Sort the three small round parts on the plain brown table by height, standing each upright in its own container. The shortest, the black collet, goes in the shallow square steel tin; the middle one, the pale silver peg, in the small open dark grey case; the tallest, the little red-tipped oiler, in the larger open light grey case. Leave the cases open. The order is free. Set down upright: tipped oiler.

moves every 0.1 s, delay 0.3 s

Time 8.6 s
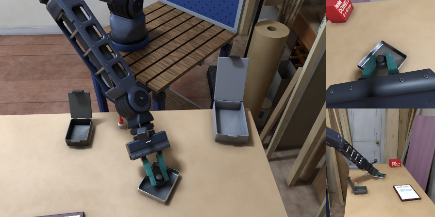C546 R497673346532561427408500460026e413557460

R500501500500500500524
hold
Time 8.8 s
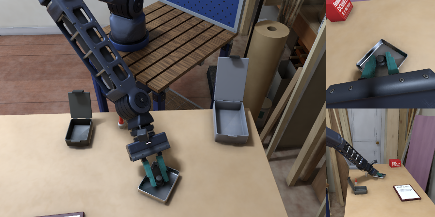C546 R497674346532561427409500460026e413558459

hold
hold
hold
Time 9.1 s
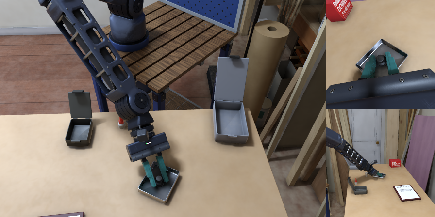C546 R497674346532561427408500460026e412558459

hold
hold
